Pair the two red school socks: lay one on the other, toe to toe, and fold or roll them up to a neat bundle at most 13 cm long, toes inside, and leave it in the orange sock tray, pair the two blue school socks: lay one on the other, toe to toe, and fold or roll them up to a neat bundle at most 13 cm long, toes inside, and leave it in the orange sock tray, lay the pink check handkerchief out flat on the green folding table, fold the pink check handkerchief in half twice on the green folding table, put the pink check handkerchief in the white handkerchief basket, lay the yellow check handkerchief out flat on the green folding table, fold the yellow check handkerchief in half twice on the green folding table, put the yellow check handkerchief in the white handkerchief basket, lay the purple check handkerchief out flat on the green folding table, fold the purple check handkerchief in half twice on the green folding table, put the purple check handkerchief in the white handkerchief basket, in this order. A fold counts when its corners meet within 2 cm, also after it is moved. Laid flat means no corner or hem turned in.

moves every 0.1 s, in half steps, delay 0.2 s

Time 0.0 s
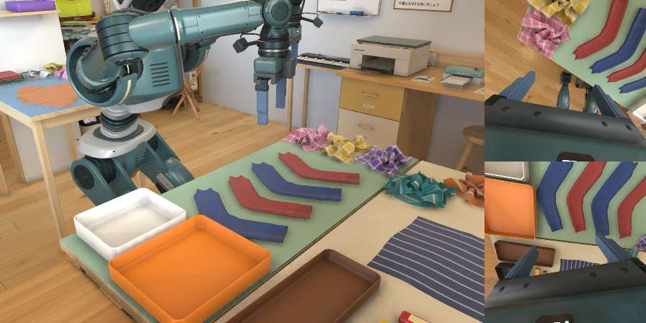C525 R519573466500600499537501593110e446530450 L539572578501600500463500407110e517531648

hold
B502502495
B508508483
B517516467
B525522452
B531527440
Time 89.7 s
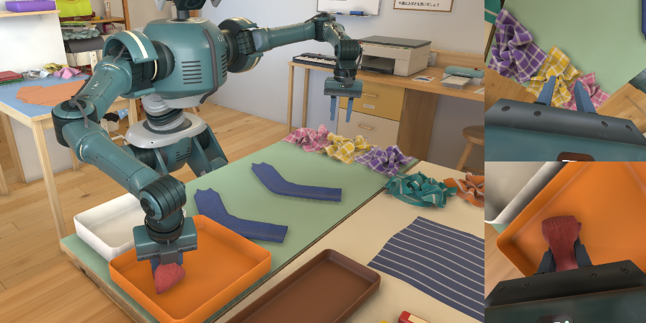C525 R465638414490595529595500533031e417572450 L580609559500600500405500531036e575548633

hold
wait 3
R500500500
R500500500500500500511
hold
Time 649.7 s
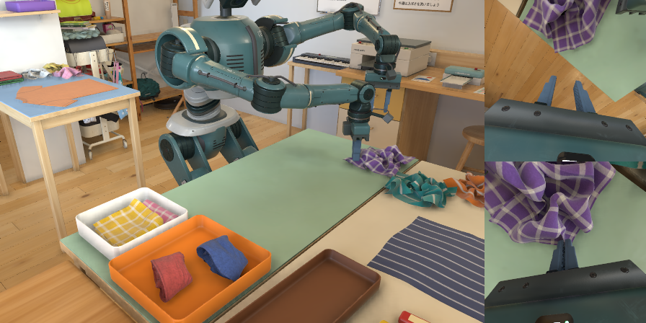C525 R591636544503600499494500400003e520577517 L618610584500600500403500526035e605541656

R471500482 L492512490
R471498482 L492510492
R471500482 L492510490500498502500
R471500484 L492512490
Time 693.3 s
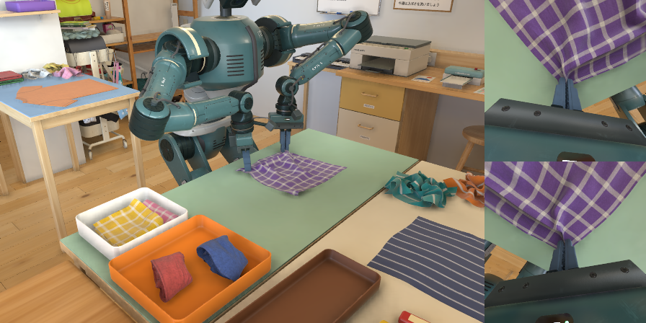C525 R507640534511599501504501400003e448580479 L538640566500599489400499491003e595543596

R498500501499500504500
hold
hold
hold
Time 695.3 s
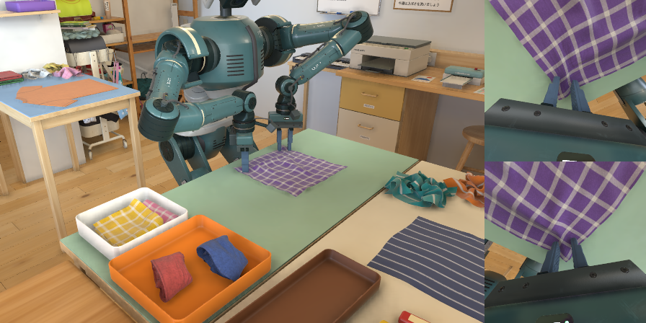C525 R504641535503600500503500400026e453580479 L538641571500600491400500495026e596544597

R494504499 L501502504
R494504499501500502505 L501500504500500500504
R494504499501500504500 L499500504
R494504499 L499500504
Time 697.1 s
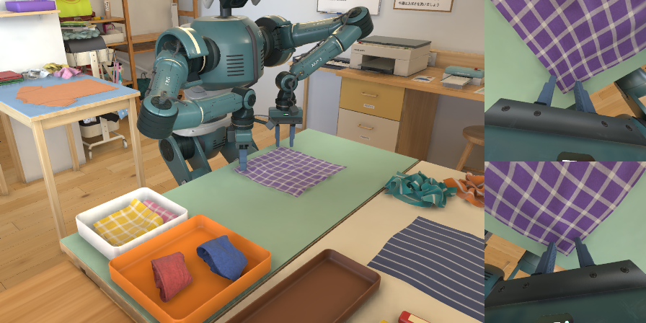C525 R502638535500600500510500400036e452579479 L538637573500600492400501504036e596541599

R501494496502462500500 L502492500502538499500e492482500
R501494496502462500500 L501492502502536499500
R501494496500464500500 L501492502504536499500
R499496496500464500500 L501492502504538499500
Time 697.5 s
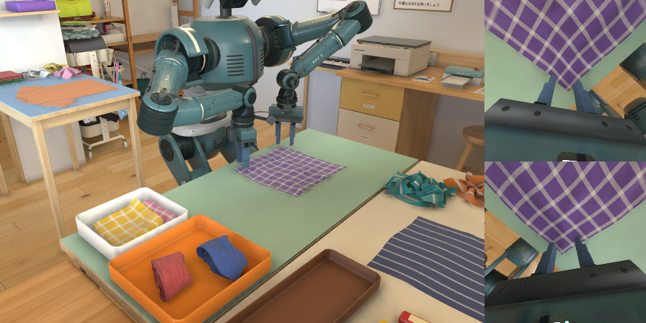C525 R503636534500600500537500407036e453576478 L539636573500600495405501531036e595536599

R499498496500464500500 L503496503504536499500
R499498496500466498500 L503498503502534499500
R499498496500470498500e496486499 L503498503502530499500
R499498496500476500500 L501498504502524499500
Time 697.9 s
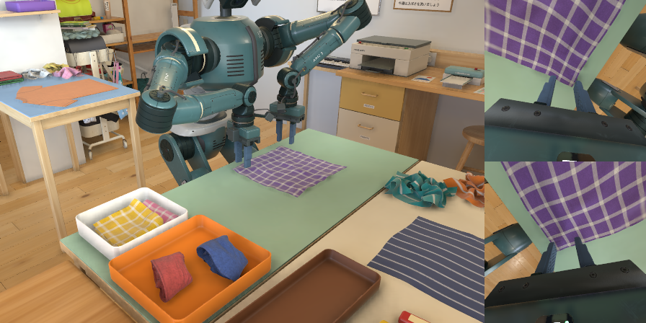C525 R502635533500600500560500420036e452575478 L539634574499600498417501555036e594534599

R499500496500484500500 L501498502502518500500
R499500498500492500500
L500500500500502500500
hold
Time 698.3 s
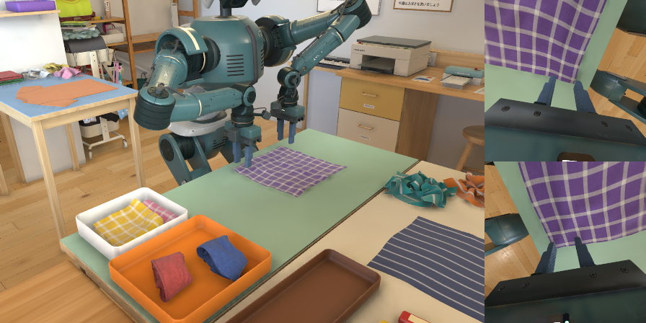C525 R502635533500600500572500431036e451573478 L540634574500600500427500568036e593533599

hold
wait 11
R500504500 L500504500
R498508501 L500508498
R496510501 L500512498
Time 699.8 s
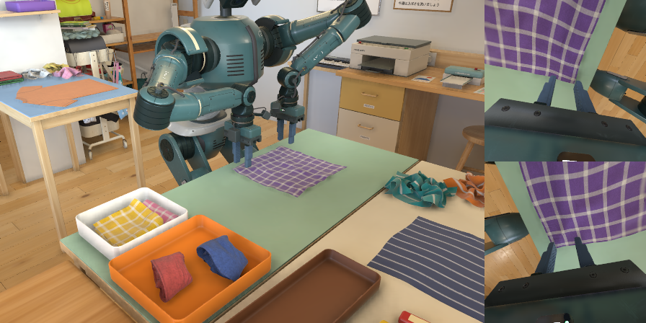C525 R502635533500600500572500431036e451573478 L539634574500600500427500568036e593533599

R496512501 L500516500
R496514501 L498516500
R496514501 L498516500
R496514501 L498516500e495506488
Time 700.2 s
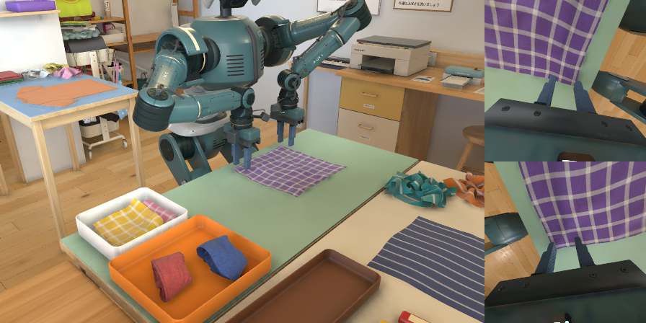C525 R501637533500600500572500431036e451574478 L540636574500600500427500568036e593535598

R496514501 L500516500
R496512499 L500512498
R498508500 L498510500
R500506500500498500497
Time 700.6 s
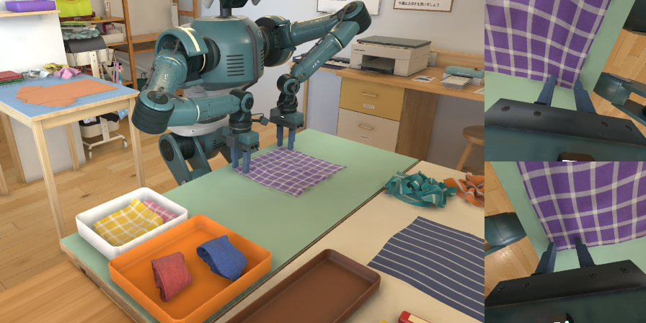C525 R501640533500600500572500431036e450575478 L539640574500600500427500568036e592537595

hold
hold
hold
hold
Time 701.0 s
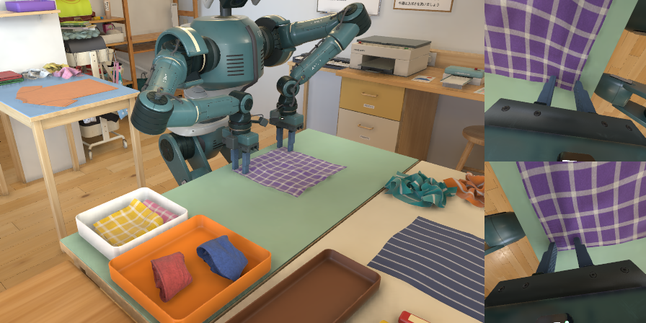C525 R501641533500600499573499432033e450576478 L539641574500600500427500568036e592538595

hold
R498506501502500500503 L500504498
R498508501
L500506500
R500508500501500502497
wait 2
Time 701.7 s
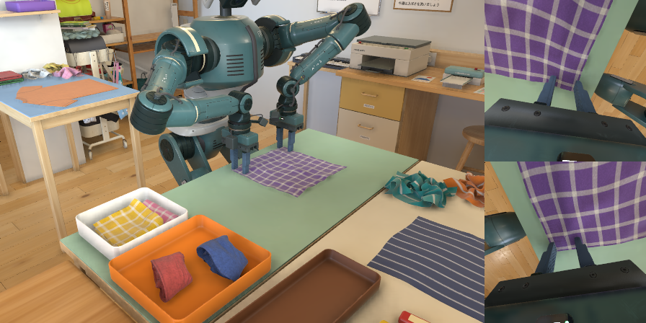C525 R500641533501600500573499432036e449576478 L539641574500600499427501568035e592538595

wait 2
R500508498502500500496 L502506499502500500493
R503508497502500500490 L505506495502500500490
R503508495 L505506495502500500490
R503510497501500502494 L503506497500500502491
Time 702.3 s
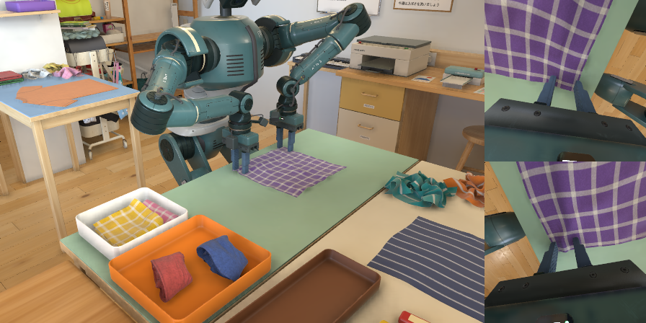C525 R501641533501600500573499432030e449576478 L539641574500600499427501568033e592538595

R505510495 L503506497
R503510497502500500494 L505506497502500500495
R505510495 L505506495
R503510497500500502496 L505506495502500500496
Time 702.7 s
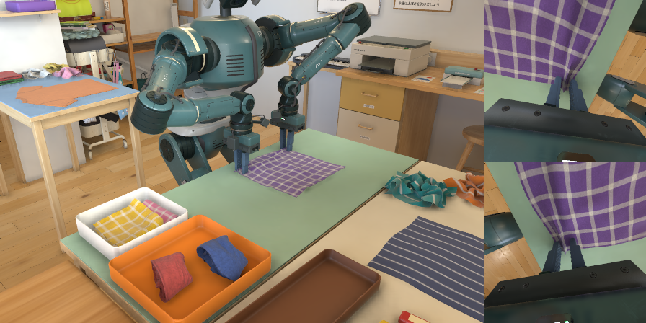C525 R501641532500600500573500432018e450575478 L540641573500600499427501568017e593538595

R505510495 L508506494
R503510495 L507506496500500500495
R506510493502502500495 L508506494
R506510493 L508506494
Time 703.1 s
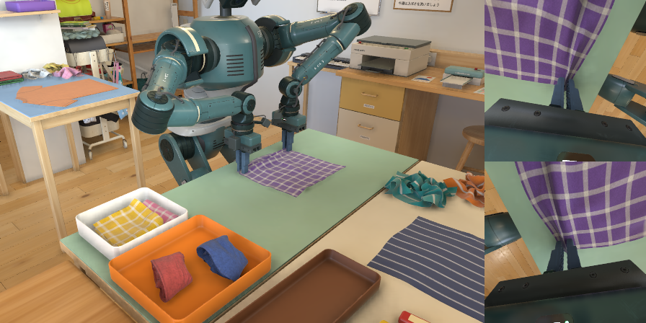C525 R502641531500600499573499432008e450575478 L541641572500600500427500568006e593538595

hold
R503510495
hold
hold
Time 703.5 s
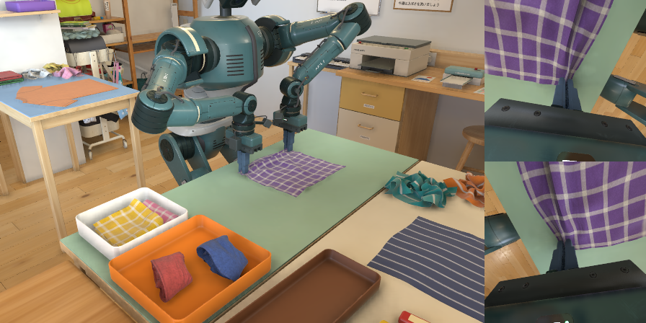C525 R503641531500600500573500431003e450575478 L542641571500600500427500568002e593537596

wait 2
R503504497 L505502497
R503500497 L505496497
R503492497 L505488497501500502500
R505484497502500500500 L503482497
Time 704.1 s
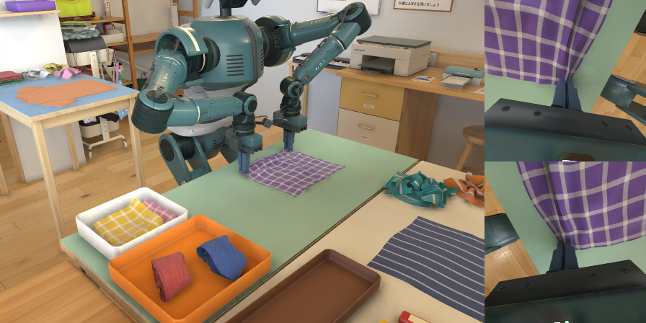C525 R503641530500600500573500431003e450575478 L542641571500600500427500568002e593537596

R505480495 L503480495
R508478494501500502500 L506478493502500500500
R508476492 L508476492
R511474490501500502500 L511474490501500502500
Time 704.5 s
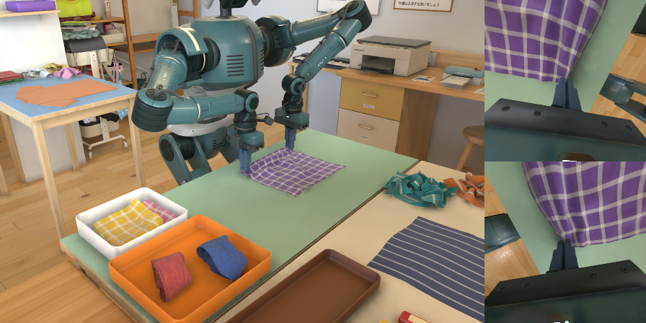C525 R504638530499600501573501431003e450574478 L543638570499600500427499568002e594535598

R511474488505500505500 L511474490505500505500
R515474489509500506500 L513474489507500506500
R518474486508500508500 L514474485508500508500
R518476484508500508500 L517476484508500510500
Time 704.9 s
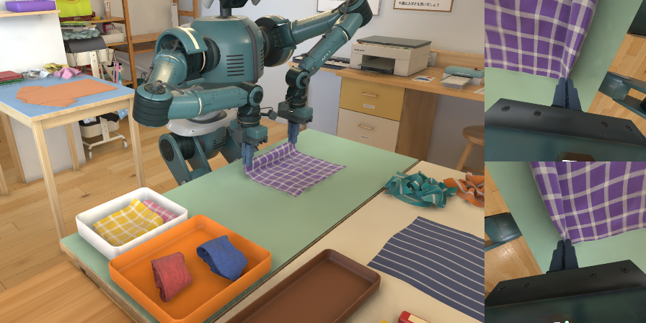C525 R506633528498600502572503431003e451571477 L545632569498600502427497568002e595532602

R519478482508500508500 L519478480508500510500e507502514
R519480480508500510500 L521482481510500509500
R519484480510500511500 L521484481510500509500
R521488483510500509500e520490501 L519488482510500511500
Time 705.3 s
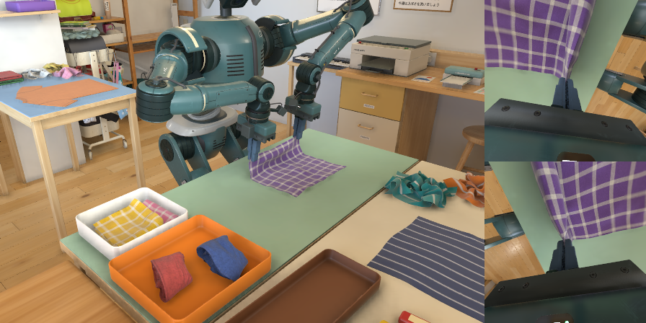C525 R510627524491599509572513432003e453568477 L549626565490599508428487568002e597532607

R521490481510500509500 L519490480510500511500
R521492481510500511500 L519492480508500510500
R521494481510500511500 L522492479508500510500
R521496481508500510500 L521494481510500509500
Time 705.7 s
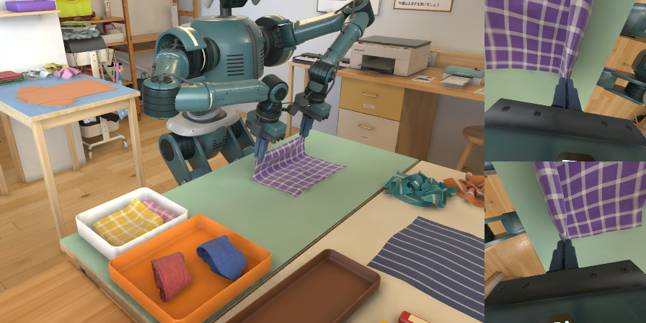C525 R514623520483597516571524433003e457566477 L553623561483597516429476567002e599535608

R521498481508500508500 L522496479510500509500
R520500478508500508500 L520500478510500511500
R522504479508500510500 L522504479510500511500
R522508479510500511500 L522508479508500508500
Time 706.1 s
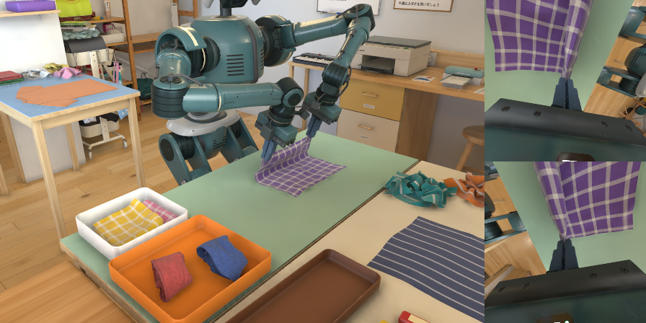C525 R519622516475594523568534435003e462566477 L558622556476594523431467565002e600540606

R524514479510500509500 L522514477508500508500
R524518479508500508500 L524518479508500508500e492524475
R522520479508500508500 L522520479508500508500
R519520480508500508500 L522520479508500508500
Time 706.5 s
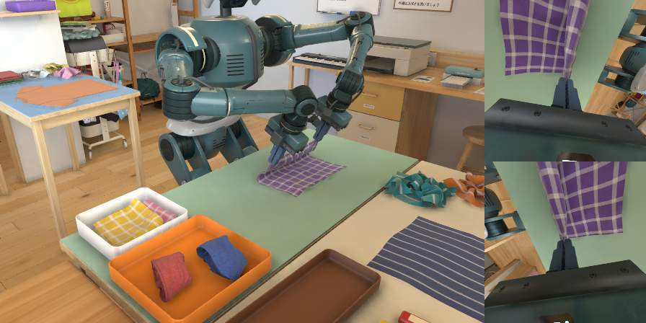C525 R524624511469590530565543438003e468568478 L563623552469590529434457562002e599545602

R519520482506500508500 L519520482508500508500
R516520485504500507500 L516520485506500508500
R514520487505500505500 L514520487505500505500
R511520488503500503500 L511518488503500503500
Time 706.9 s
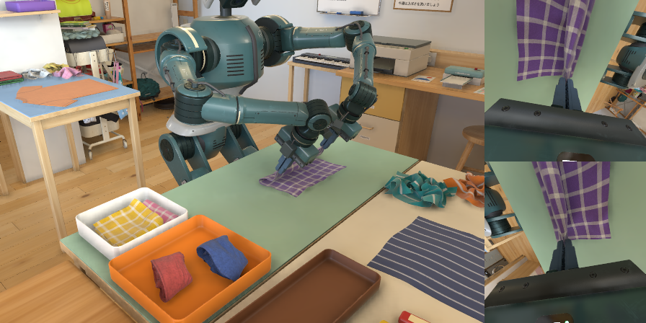C525 R528627508464586535563550441003e475571480 L567627548464587534437450559002e597552597

R508518492503498503500 L508518492503500503500
R508516494503498505500 L508516494503500503500
R508514494 L508514494503500503500
R505510495501500502500 L506510493501500502500
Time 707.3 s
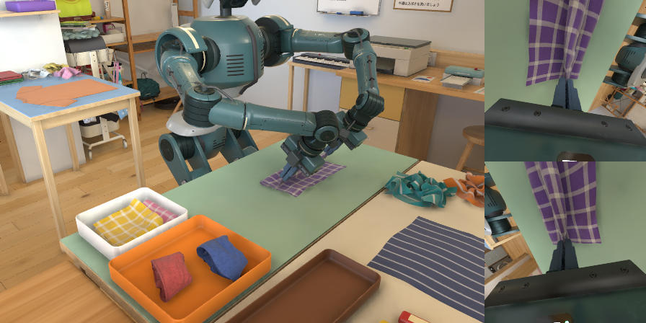C525 R531632505460583538561555443003e479574482 L570631545460584537439445557002e595557594

R503506497 L500506498
L500502500
hold
hold
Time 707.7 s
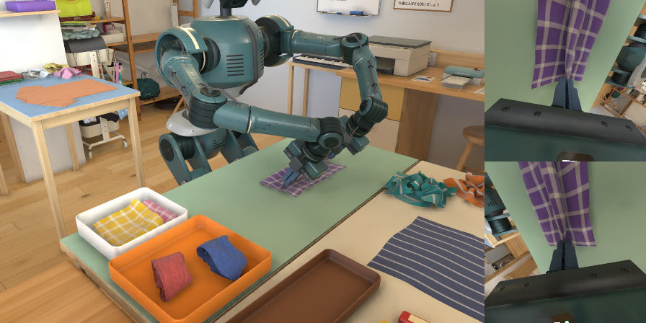C525 R533634504458582539560557444003e482575483 L571634544458582539440443556002e594560592

hold
L500500500502500500500
hold
hold
hold
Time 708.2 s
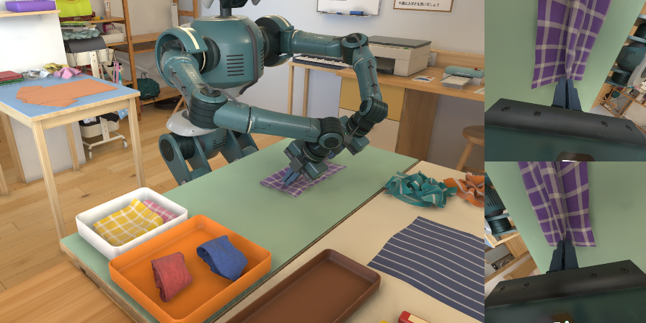C525 R533634504458582539560557444003e482575483 L571634544458582539440443556002e594560592

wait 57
R500504498 L502504499
R502508499 L504510499
R505510497 L505512497
R505512497 L503514497
R503512497 L503512497
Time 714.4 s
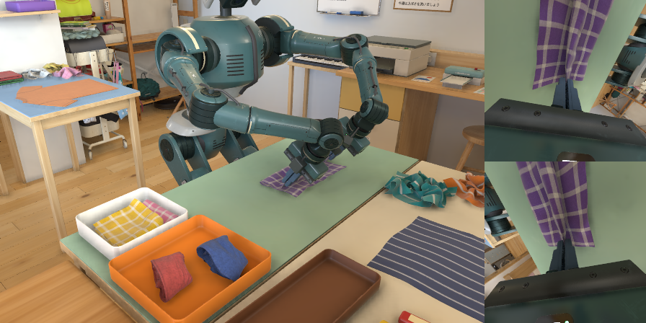C525 R533635503458582539560557444003e482575484 L571634544458582539440443556002e594561591

R503508497500500500510 L505510497500500500510
R503502497500500500506 L502504499500500500506
R502500499500500500509 L500500498500500500511
R500498500 L500498498
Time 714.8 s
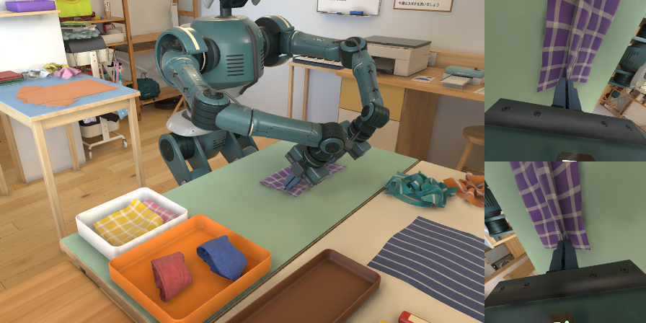C525 R534637503458582539560557444004e483576484 L573637543458582539440443556002e593563590

R500496500500500500512 L500496500500500500510
L500496500
R502496500500500500506 L502496500500500500507
Le499492498
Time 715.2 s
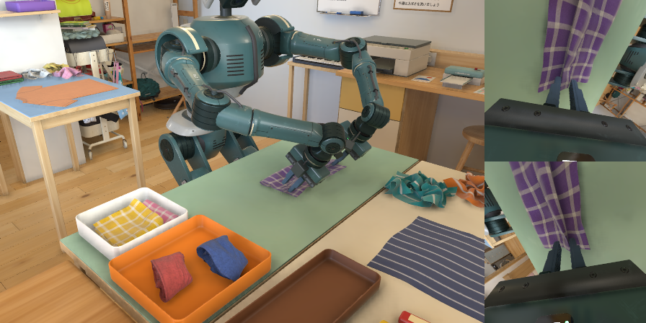C525 R534637502458582539560557444020e484576484 L573637543458582539440443556019e593563590

R502496499 L502496499
R506494491500500498500 L508494492498500500500
R514488485499500498500 L514490487497500497500
R517484484495500495500 L517486484495500495500
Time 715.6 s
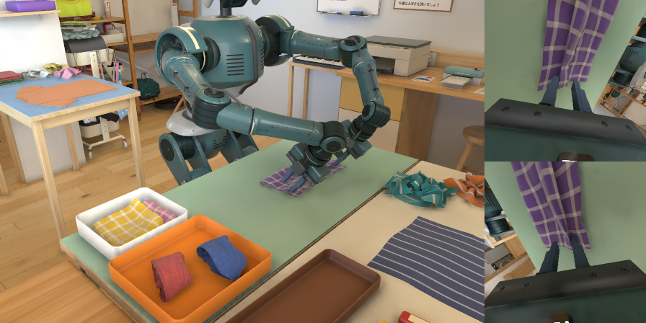C525 R534636502458582539560557444026e484576485 L573636543458582539440443556026e593562590

R516482485494500492503 L514482485494500492503
R509482490490500489500 L509482490490500491500
R505484495486500488500 L505482495488500489500
R502484499486500488500 L502484499487500486500
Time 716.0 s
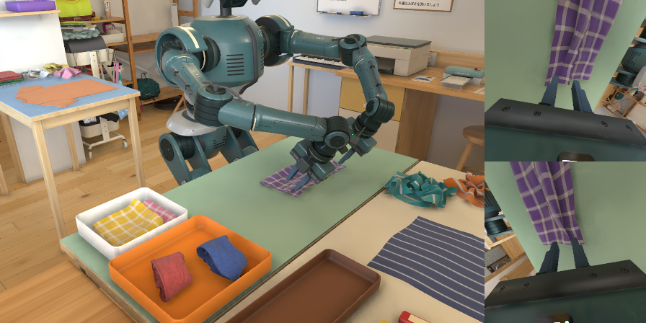C525 R537633499461584537562554442028e485574485 L576633540461585536438447558029e592560589

R500486500489500487500 L500486498487500486500
R500486500487500486500 L500486500487500486500e510466519
R500488498487502486500 L500488500487500486500e506464516
R500490498489500487500 L502490500489500487500
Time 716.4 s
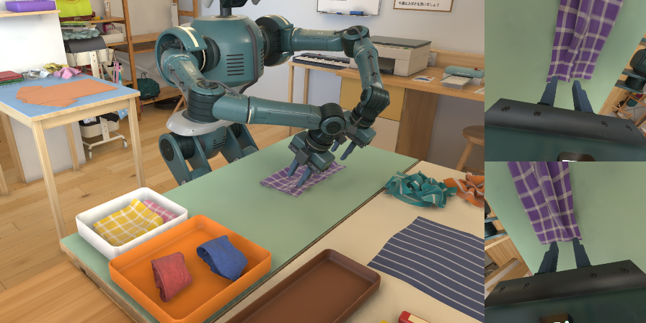C525 R538630499468590529566543438029e480570482 L577630539468590529434457562029e595553594

R500492500489500487500 L502492500489500487500
R502494500490500489500 L500494500490500491500
R502496500494500492500 L500496500493500494500
Re492490498
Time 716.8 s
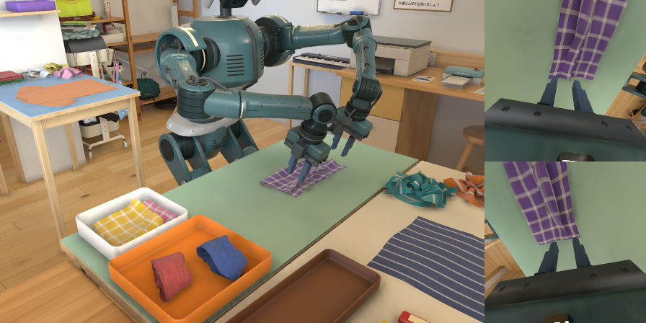C525 R538628498479596520570529434029e475568480 L577627539479596519430472566029e596547597

hold
L500502500500500500500
hold
L500500502
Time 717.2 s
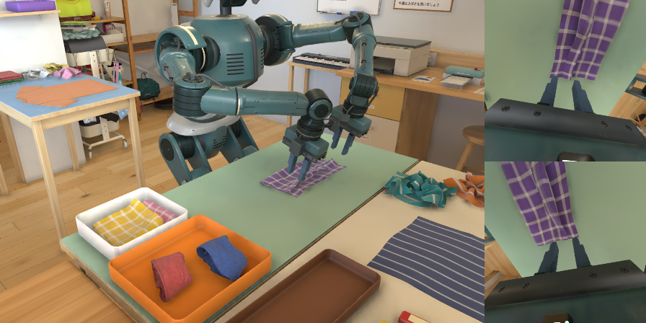C525 R538627498483597517571524433029e474566480 L577627539482597516429476567029e597545598

R498500501498500500500 L497500503499500498500
R495500505497500497496 L497500503495500495500
R492500506497500497500 L495500503492500492500
R492502508495500497496 L493500504492500492500
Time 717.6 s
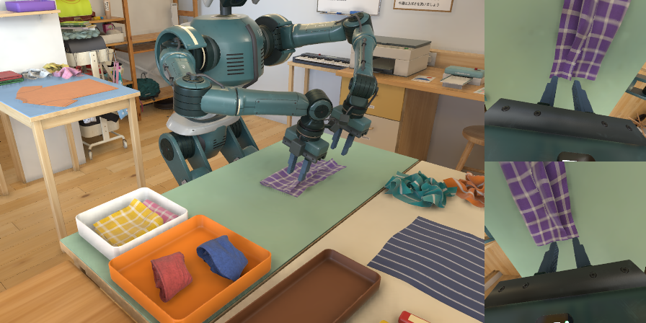C525 R538627499482597517571524433029e474566480 L577627539482597516429476567029e597545598

R490504508495500495500 L494500507490500489500
R489506510496500493495 L494500509489500487500
R489508510494500492500 L492500508489500487500
R489508510493500494496 L492502506488500489500
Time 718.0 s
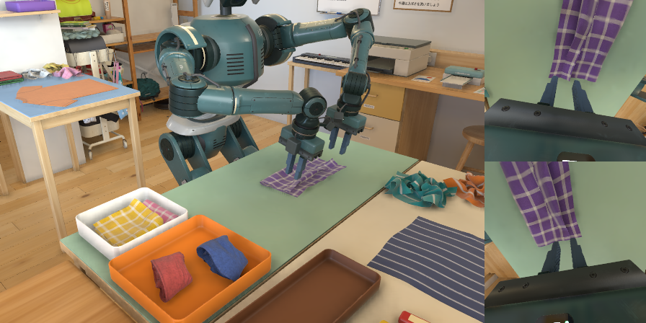C525 R536628500486598513571519433021e471566479 L576627540490599510428486568029e598541601

R489510510493500494500 L492504506488500489500
R489512510494500492497 L494504507489500487500
R489512510494500492500 L494510509489500487500
R489512512495500495500 L492516506488500489500
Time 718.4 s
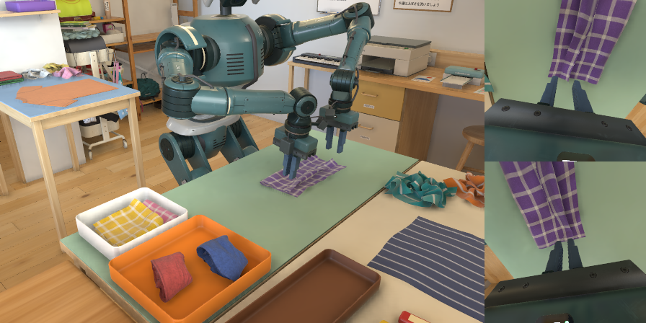C525 R534629502490599509572513432012e467567478 L574628541498600502427497569029e598537603

R489514512495500495500 L492524506488500489500e503510503
R487516509495500495500 L495526505488500489500e507524504
R489520510495500497500 L497528503492500492500e506524500
R490522508495500497503 L500528500
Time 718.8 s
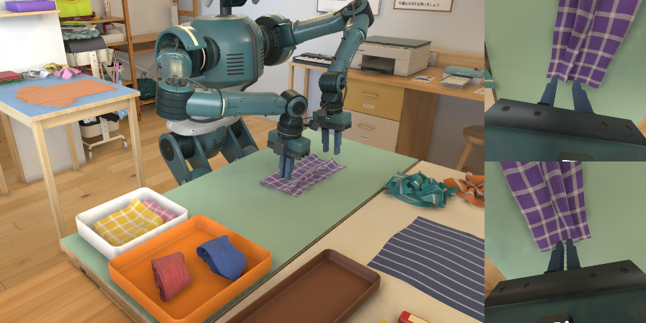C525 R532632505496600504573505431007e463568478 L572631543509599492428512568029e597536603

R492522506497500497503 L500526500
R495522503499500498497 L500522500
R500518502 L502512499498500500500
R500516502 L503504497
